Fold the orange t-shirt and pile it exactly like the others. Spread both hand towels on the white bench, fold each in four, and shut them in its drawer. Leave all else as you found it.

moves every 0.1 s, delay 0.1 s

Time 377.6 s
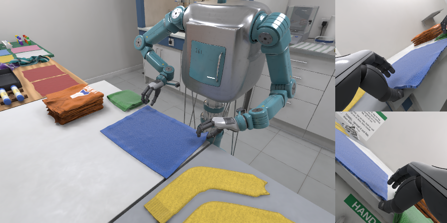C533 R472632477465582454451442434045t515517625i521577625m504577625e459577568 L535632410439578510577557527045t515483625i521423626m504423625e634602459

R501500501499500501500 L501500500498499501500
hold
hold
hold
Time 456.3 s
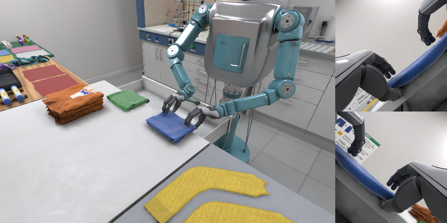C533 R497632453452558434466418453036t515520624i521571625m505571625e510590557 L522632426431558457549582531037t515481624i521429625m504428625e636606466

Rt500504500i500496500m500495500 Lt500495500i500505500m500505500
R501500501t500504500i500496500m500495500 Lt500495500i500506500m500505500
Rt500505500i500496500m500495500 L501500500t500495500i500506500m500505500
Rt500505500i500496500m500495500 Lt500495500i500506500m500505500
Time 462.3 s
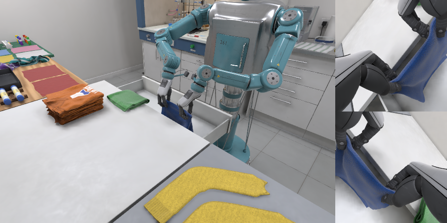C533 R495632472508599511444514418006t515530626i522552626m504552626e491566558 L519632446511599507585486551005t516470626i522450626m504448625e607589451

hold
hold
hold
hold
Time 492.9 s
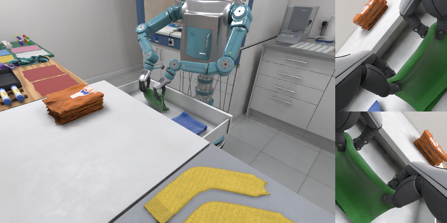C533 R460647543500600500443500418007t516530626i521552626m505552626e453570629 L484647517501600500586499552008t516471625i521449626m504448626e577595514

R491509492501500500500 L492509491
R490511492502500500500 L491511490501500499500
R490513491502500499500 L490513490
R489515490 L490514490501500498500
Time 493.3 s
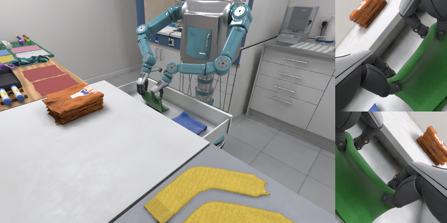C533 R456651540501600502443503418007t516530626i521552626m505552626e455571625 L481651514502600502586497552008t516471625i521449626m504448626e574594515

R489517490501500499500 L490516489501500498500
R490517491502500499500 L490516490501500498500
R491516492502500499500 L492516491
R492515494 L493515492501500499500
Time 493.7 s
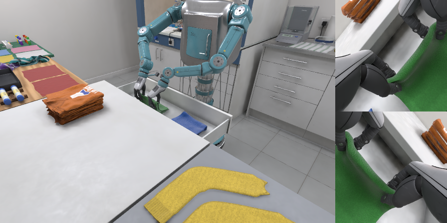C533 R452657536503600505444506418007t516530626i521552626m505552626e458573619 L477657510505600503586494551008t516471625i521449626m504448626e568593517

R494514495 L494513494
R495512496 L495511495
R496510497 L497510496
R496508497 L498508496
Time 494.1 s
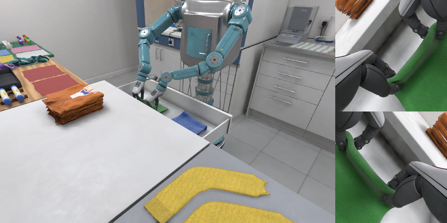C533 R450662534504600505444506418007t516530626i521552626m505552626e461575615 L474662508506600504585493551008t516471625i521449626m504448626e563591520

R497505498 L498505497
hold
R500501501
hold
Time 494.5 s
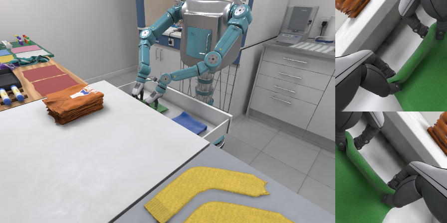C533 R449664533504600505444506418007t516530626i521552626m505552626e462576613 L474664507506600504585493551008t516471625i521449626m504448626e561590521

hold
hold
R499500500t500514496i499493498m500497498 L500500499499500501500t500486496i499507497m500503498
R498500499499500500500t499503498i500506500m499508500 Lt499496498i500494500m500492500
R497499498499500501500t499492499i500518501m499520500 L499500498499500501500t499508499i500482501m500480500
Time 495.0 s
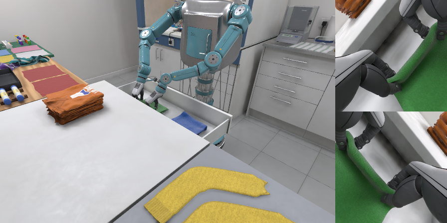C533 R449664533503600505444506418008t516530626i521553626m505553626e462577613 L473664507505600503586494552008t516471625i521448626m504447626e561590521

R498499499498500501500t499487499i500521500m500523500 L498500498499500502500t499512499i499480500m500484499
R499499498498500501500t499486499i499521498m500516499 L498499498499500502500t499514500i499479498m500483499
R499500498498500501500t500492499i500511498m500508499 L498499499499500502500t499508500i500489499m500491500
R499499498498500501500t500497500i500504499 L498499499498500502500t500503500i500495499m500495500
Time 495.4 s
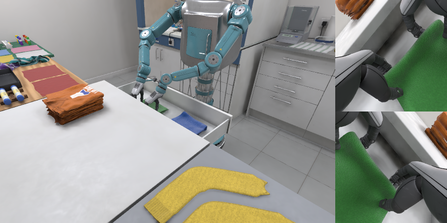C533 R448664533502600503443503418042t515518624i521575626m504575626e462577614 L473664506503600502586496552041t515482624i521425625m504426625e561591521

R499499498498500502500 L499499499499500502500
R498499499t500501500 L499499499499500502500t500499500i500501500
R498499498498500501500t500501500i500499500 L498499498499500502500
R498499498498500501500 L498499498499500502500
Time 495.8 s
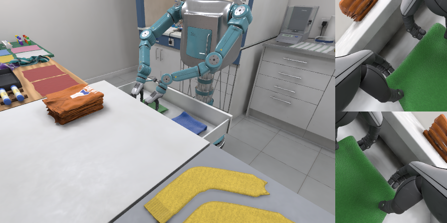C533 R447664532500600500443500418045t515517624i521577625m504577625e462578614 L472663506500600500586500552044t515483624i521423625m504424625e562591521

R499499499498500501500 L498499499499500502500
R499499499498500501500e499498500 L499499499499500502500
R499499499e499498499 L498499499499500502500
R498499498499500501500 L498499498499500502500
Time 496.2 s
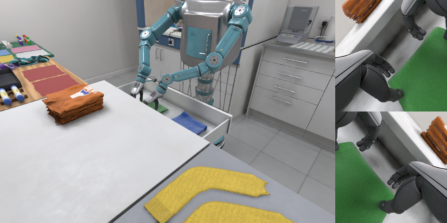C533 R447663531498600497443497418044t515517624i521576625m504577625e462578615 L471663505497600499586503552044t515483624i521424625m504424625e563591521

R499499498498500501500 L498499499499500501500
L499499499
R500500500
hold
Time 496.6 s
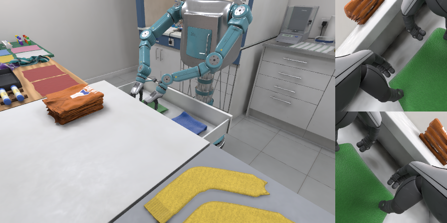C533 R446663531497600495443495418044t515517624i521576625m504577625e462578615 L471663505496600498585505552044t515483624i521424625m504424625e563592521

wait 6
R499497499497500503500 L499497499498500504500
R498494498494500505500 L498494498496500507500
R498492499493500505500 L499493498495500508500
R498491499493500505500 L499492498495500507500
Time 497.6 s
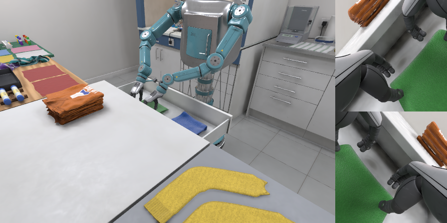C533 R446662530494599491444489418044t515517624i521576625m504577625e463579617 L470661504491599495585510551044t515483624i521424625m504424625e565593521

R499490500494500504500 L500490499496500506500
R500488501495500503500 L501488501497500505500e510503494
R502487503497500502500 L503487502
R504485504498500501500 L504485504499500502500
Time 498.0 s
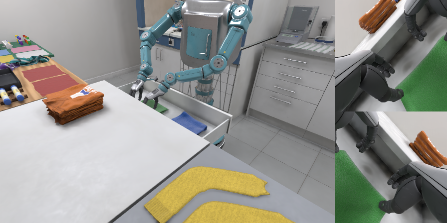C533 R445657530488598483445479419044t515517624i521576625m504577625e462581622 L470657503482598489584521551044t515483624i521424625m504424625e569595520

R505484505e492493509 L506484505
R506483505499500501500e492492509 L506483506499500501500
R506483506499500501500e492493509 L506483506
R506483507 L506483506
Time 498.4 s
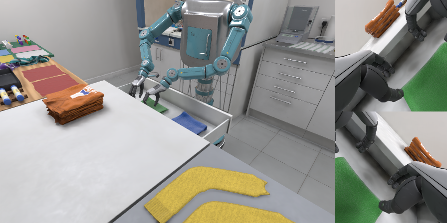C533 R447650531487597481445476420044t515517624i521576625m504577625e459579626 L472650505480597488583524550044t515483624i521424625m504424625e574596517

R507482506 L507483506
R507482506501500499500 L507483507
R507483507 L507483507501500499500
R507484507 L507483507
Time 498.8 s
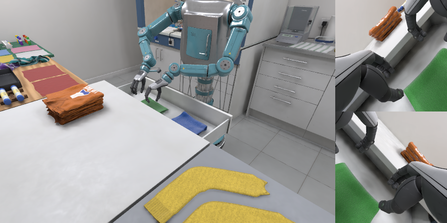C533 R450643534487597481445476420044t515517624i521576625m504577625e456576630 L475643508480597487583524550044t515483624i521424625m504424625e577596515

R507485507 L507484507
R508485507501500500500 L508486507
R508486507 L507486507500500499500
R507487507 L507487507
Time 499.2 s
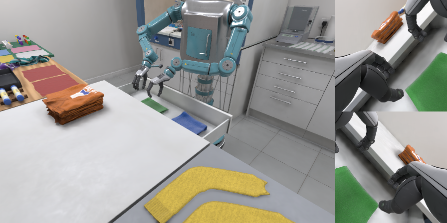C533 R453636537487597481445477420044t515517624i521576625m504577625e454573634 L478636511480597488583523550044t515483624i521424625m504424625e580596514

R507488506501500499500e496492504 L507488507501500499500
R507488506e496491503 L507489507
R507489506 L506489506
R506491507 L506490506
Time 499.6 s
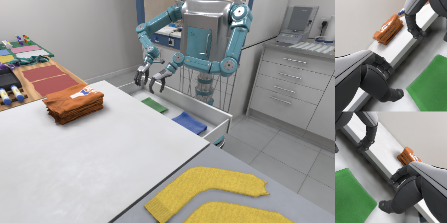C533 R456631540487598482445478420044t515517624i521576625m504577625e453570636 L481631514481598489583522551044t515483624i521424625m504424625e581596513

R506491506 L506491506
R505492505 L506492505500500499500
R504495503 L504495503
hold
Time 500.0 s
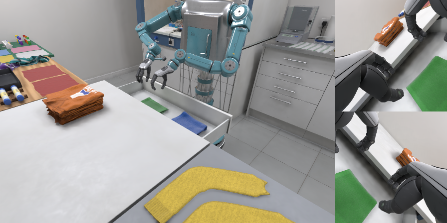C533 R459627543488598482444479420044t515517624i521576625m504577625e452569638 L484627516482598489584521551044t515483624i521424625m504424625e583596513

hold
hold
L507500504500500501500i500501500m500501500e506501497
L514500508499500502500t500496500i500503500
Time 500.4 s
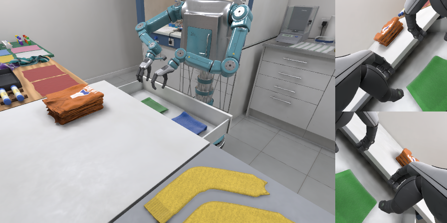C533 R459627543488598483444479420044t515517624i521576625m504577625e452569638 L484627517482598489584521551044t515483624i521424625m504424625e583596512

L518501509498500502500t500498500i500502500m500502500
L518501509498500503500m500501500
L519501509t500495500i500503500m500502500
L520501510499501502500t499500500i501500500m500500501
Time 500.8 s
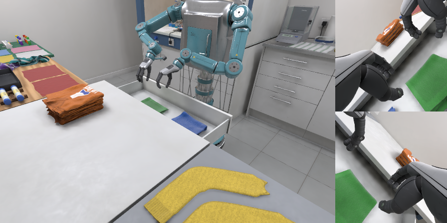C533 R459627543488598482444479420044t515517624i521576625m504577625e452569638 L491627520478597487583525550040t515480624i521426625m504425625e589598512

L521501510498501503500t500496500i500503500m500501500
L521501511498500503500t500501500i500501500m500502500
L522501511498500503500i500501500
L523501511498500503500t500501500e523501501
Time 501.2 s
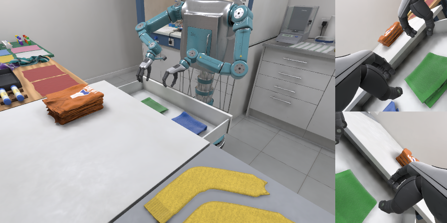C533 R459627543488598482444479420044t515517624i521576625m504577625e452569638 L500627525474595485582530549035t515478624i521428625m504427625e598600514

L524502511498501503500i500499500
L525502511498501503500
L526503512498500503500
L526503512498500504500
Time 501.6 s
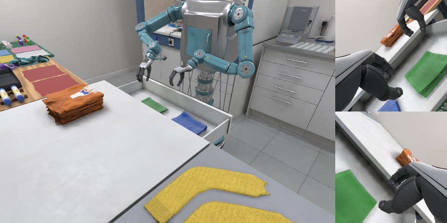C533 R459627543488598483444479420044t515517624i521576625m504577625e452569638 L510628529470594482581535547036t515479624i521428625m504428625e608601514

L528505512498501505500
L530507512497501505500e532495504
L530509512496500506500e532494505
L529512512496500506500
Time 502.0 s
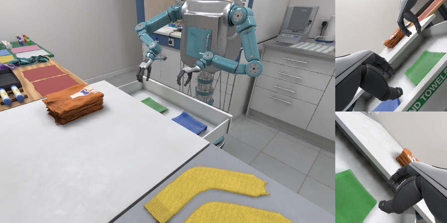C533 R459627543488598483444479420044t515517624i521576625m504577625e452569638 L522630534463590479578543545036t515479624i521427625m504428625e621600517

L527514511497501505500
L523515509497501505500
L517516506497500505500
L512516505497500505500
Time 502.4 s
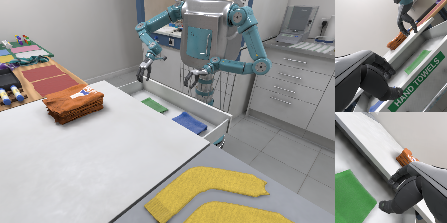C533 R459627543488598482444479420044t515517624i521576625m504577625e452569638 L532635538455586475575551542036t515479624i521427625m504428625e633597520

L509518505497500504500
L508519504498501504500
L506520503498500504500
L505521502498500504500
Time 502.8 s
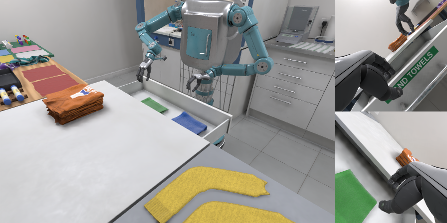C533 R459627543488598483444479420044t515517624i521576625m504577625e452569638 L536643540450582472572557540036t515479624i521427625m504428625e636597523

L504522502498500503500e495505504
L503523501498500503500
L502523501498500503500
L501521501498500503500
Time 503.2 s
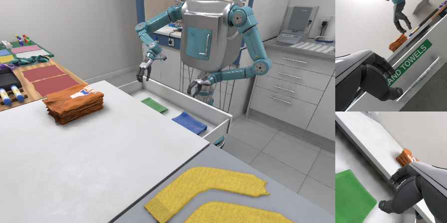C533 R459627543488598483444479420044t515517624i521576625m504577625e452569638 L537651540446579470569562538036t515479624i521427625m504428625e635599525

L501513501499500502500
hold
hold
hold
L498503498t500499500
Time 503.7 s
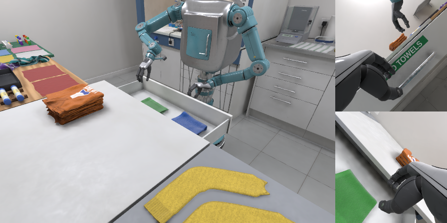C533 R459627543488598483444479420044t515517624i521576625m504577625e452569638 L538656541444576469567564537036t515479624i521427625m504428625e633600527

L495506496t500495500i500503500m500502500
L492510495t500498500i500502500
L491512495t500498500m500501500
L490512495t500495499i500504499m500503499
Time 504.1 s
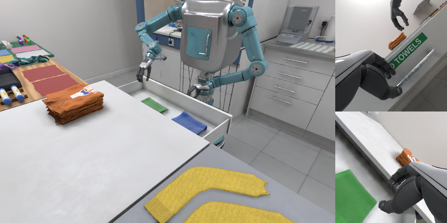C533 R459627543488598483444479420044t515517624i521576625m504577625e452569638 L535659539444576469567564537031t515476624i521429625m504430625e631601527

L490512494t500499500i500501500m500501500
L491510494t500495499i500503500m500502500
L494508496t500502501i500499501m500500501
hold
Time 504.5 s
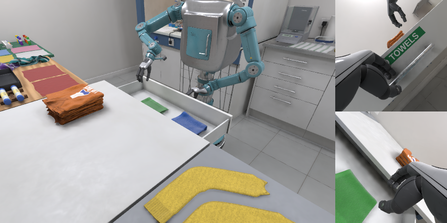C533 R459627543488598483444479420044t515517624i521576625m504577625e452569638 L531664537444576469567564537026t515473624i521432625m504431625e627603528

L499502499i500499500
Lm500498500
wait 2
Lt500493499i500505500m500504500
hold
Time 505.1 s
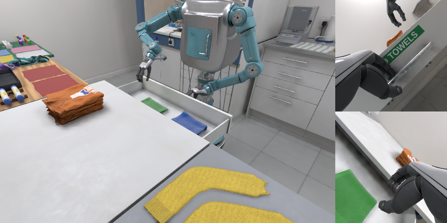C533 R459627543488598483444479420044t515517624i521576625m504577625e452569638 L531665537444576469567565537029t515475625i521431625m504432625e626604529

Li500505500
Lt500496500i500505500m500504500
Li500505500m500504500
Lt500497500i500505500m500504500
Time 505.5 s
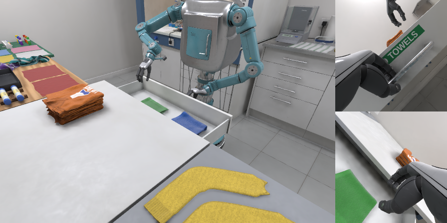C533 R459627543488598483444479420044t515517624i521576625m504577625e452569638 L531665536444576469567564537017t515469624i521437625m504437625e626604528

Lt500496500i500505500m500504500
Lt500496500i500505500m500504500
Lt500496500i500505500m500504500
Lt500501500i500506500m500504500
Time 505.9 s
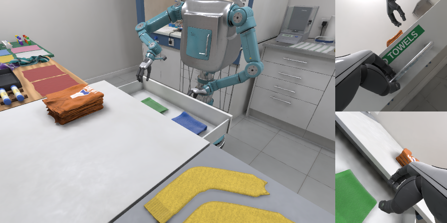C533 R459627543488598483444479420044t515517624i521576625m504577625e452569638 L531665536444577469567564537008t515465624i521443626m504442625e626604528

Li500501499m500504500
Lm500505500
Lt500497499i500504499m500499500
Lt501484495i499514496m500503498
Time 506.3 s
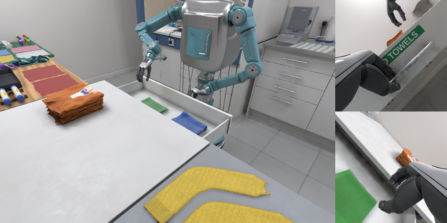C533 R459627543488598483444479420044t515517624i521576625m504577625e452569638 L531665536444577469567564537006t515467625i521444626m504447625e626604528

Lt503471488i498522491m500506496
Lt505463481i497528485m500511494
L500499501m500508495
Lt504466482i498527486m501507496
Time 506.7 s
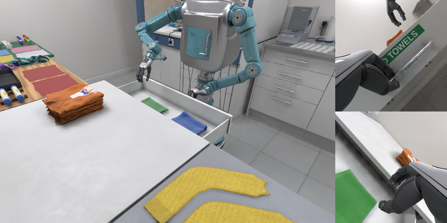C533 R459627543488598483444479420044t515517624i521576625m504577625e452569638 L531665536444577469567564538000t516462624i521447626m504450623e626604528

hold
hold
hold
hold
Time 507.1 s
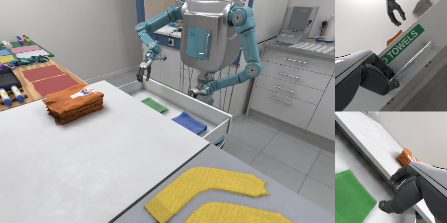C533 R459627543488598483444479420044t515517624i521576625m504577625e452569638 L531665536444577469567564538000t516462623i521447626m505451623e626604529

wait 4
L497497498
L494497495
L491497492t503466482m500505497
L488497489
L486495486
